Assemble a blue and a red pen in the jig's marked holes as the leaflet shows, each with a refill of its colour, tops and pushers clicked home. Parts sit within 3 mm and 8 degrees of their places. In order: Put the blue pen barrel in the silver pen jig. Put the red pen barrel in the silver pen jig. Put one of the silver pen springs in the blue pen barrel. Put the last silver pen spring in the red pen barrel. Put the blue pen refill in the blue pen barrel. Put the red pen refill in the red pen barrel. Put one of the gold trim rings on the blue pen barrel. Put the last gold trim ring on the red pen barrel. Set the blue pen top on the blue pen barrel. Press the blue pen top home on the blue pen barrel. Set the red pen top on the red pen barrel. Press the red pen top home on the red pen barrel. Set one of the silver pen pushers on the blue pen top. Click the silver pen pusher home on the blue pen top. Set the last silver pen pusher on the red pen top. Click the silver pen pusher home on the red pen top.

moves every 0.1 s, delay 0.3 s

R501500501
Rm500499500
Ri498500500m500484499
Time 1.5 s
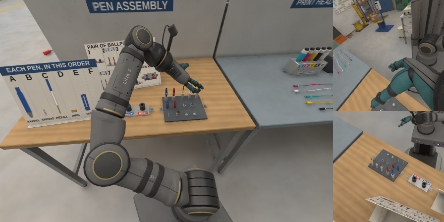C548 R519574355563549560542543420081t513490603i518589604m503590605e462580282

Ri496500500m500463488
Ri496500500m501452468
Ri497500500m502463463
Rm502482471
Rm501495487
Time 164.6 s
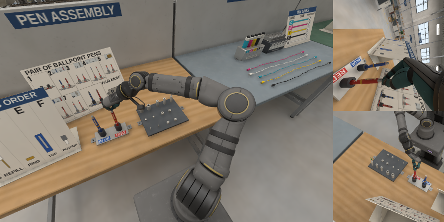C548 R440613355467588534411483458000t512534605i515543605m506537557e548571317

R500499501
hold
hold
hold
Rt501503499i501497499
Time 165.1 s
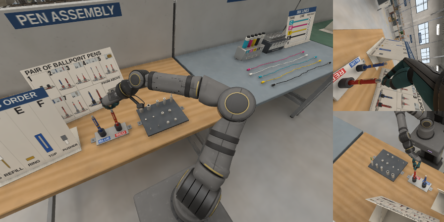C548 R440612355467588534411483458000t512534605i514543605m506537557e548570317

Rt501498499i500503500m500500502
Rt500491500i499510501m500500504
Rt500489500i498512500m500500505
Rt500491500
hold
Ri500502500
hold
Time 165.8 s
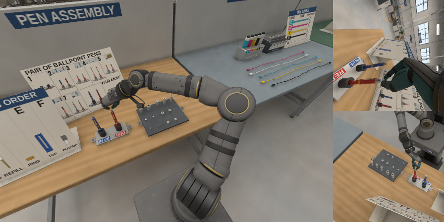C548 R440612355467588534411483458003t513528604i513550606m506537561e548570317

R500502500
R500507500
R500511500
R500513500
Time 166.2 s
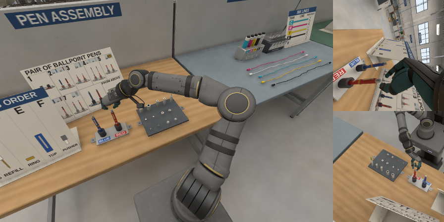C548 R440612355467588534411483458010t513523604i513555605m506537562e548570317

R500511500
hold
hold
hold
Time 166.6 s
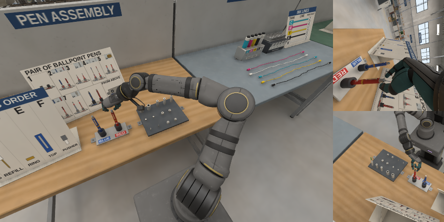C548 R440615355467588534411483458010t513523604i513555605m506537562e548571318

hold
Rt500504500i500495500
hold
Ri500495500
Rt500503501
Rt500501500i501497499m500500499
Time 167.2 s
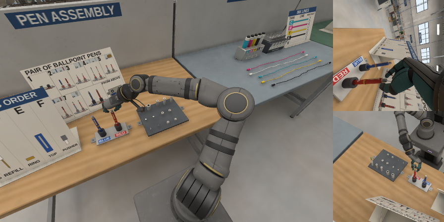C548 R440616355467588534411483458008t513525604i513553606m506537562e548571318

Rt500502500i501496499m500500498
R500499501i500498500m499500500
R500497501t500503499i500498499m500500499
R500496501m500500499
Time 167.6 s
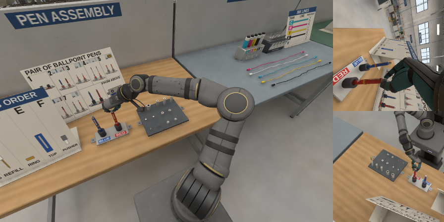C548 R440616355467588534411483458003t513528605i513550605m506537562e548571318

Rt500504499m500500498
R500498500i500498500
Rt500503500
Rm500500499
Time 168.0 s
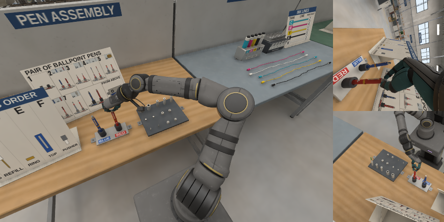C548 R440616355467588534411483458002t513528604i513548605m505537561e548571318

hold
Rt500502499
Rt500501499
Ri500498499
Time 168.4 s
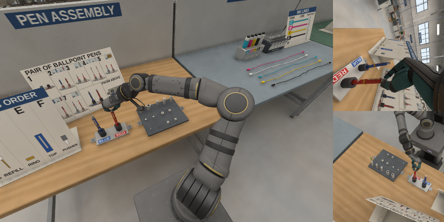C548 R440615355467588534411483458002t513529605i513549606m505537559e548571318

Rm500500501
hold
Rt500503500
Ri500498500
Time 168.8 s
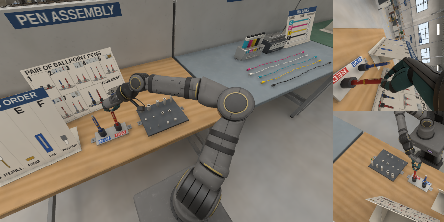C548 R440615355467588534411483458002t513528604i513548605m505537559e548571318

Rm500500499
R499502500500500499500i500497499
R498504500500500498500
Rt500502499i500498499
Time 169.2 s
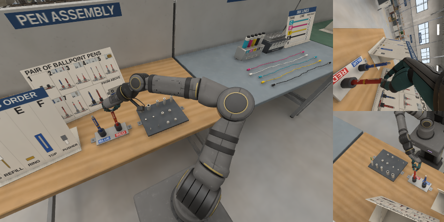C548 R440615355467588534411483458002t513528605i513549605m505537560e548571318

Rm500500501
Rt500501499i500499500
hold
Rt500503499i500497499
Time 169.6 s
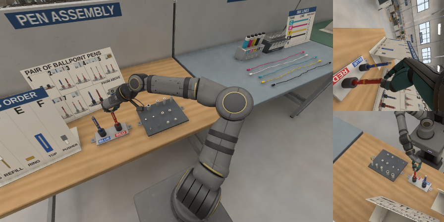C548 R440616355468589534411484458002t513528605i513548605m505537559e547571318

hold
Rt500502500i500499500
Rt500499500i500501500
Ri500502500
Rt500498500i500502500
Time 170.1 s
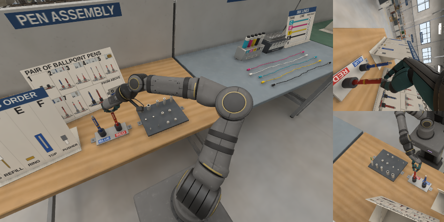C548 R440616355469589534411485458002t513528604i513549605m505537560e547571318

Rt500497500i499503500
Rt500496500i499505500
Rt500491500i499510500m500500501
Rt501487500i500514500
Rt500483500i500517500m500500501
Rt500481500i500518500m500500501
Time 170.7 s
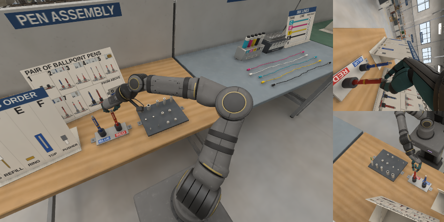C548 R440616355469589534411485458007t512525604i513551605m505537560e547571318

Rt500480500i500519500
Rt500481499i500516500
Ri500514498
hold
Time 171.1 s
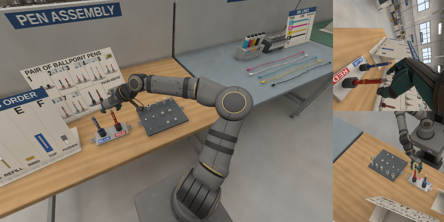C548 R440616355469589534411485458036t512506605i513572606m505537562e547571318

hold
hold
Rt500499500
hold
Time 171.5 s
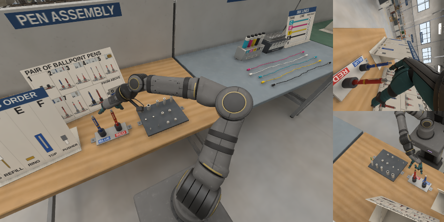C548 R440616355469589534411485458060t512490604i512588604m505537562e547571318

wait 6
R500495500
R500487500
R502477499
R506468496
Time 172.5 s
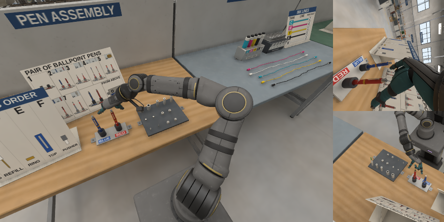C548 R440616355469589534411485458061t512489603i512589604m505537562e547571318

R515463490
R526462481
R537467474
R544474469
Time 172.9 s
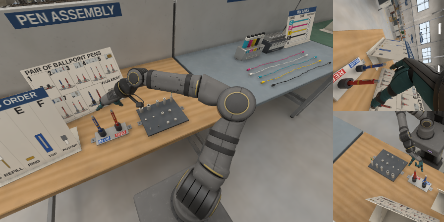C548 R441607353469589534411485458061t512489603i512589604m505537562e548568315

R543483470
R536490476
R525495484
R514498492
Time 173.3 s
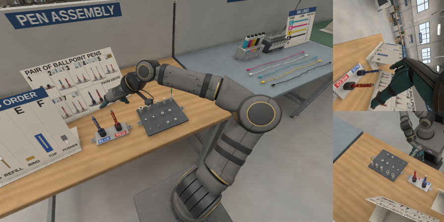C548 R454597344468588535411484458061t512489603i512589604m505537562e560568304

hold
hold
hold
hold
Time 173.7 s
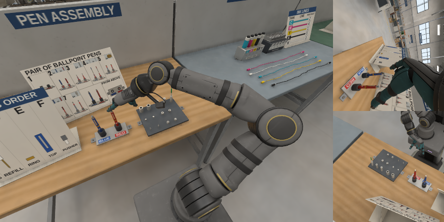C548 R461596340468588535411484458061t512489603i512589604m505537562e565570300

hold
hold
hold
hold
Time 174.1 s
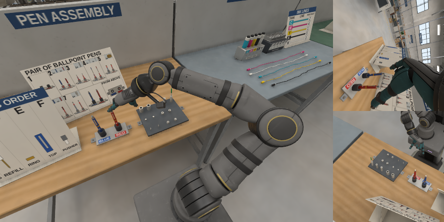C548 R461596340469589534411484458061t512489603i512589604m505537562e565570300

hold
hold
hold
hold
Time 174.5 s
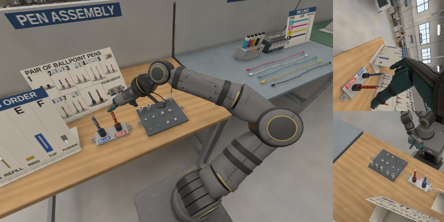C548 R461596340469589534411484458061t512489603i512589604m505537562e565570300

done
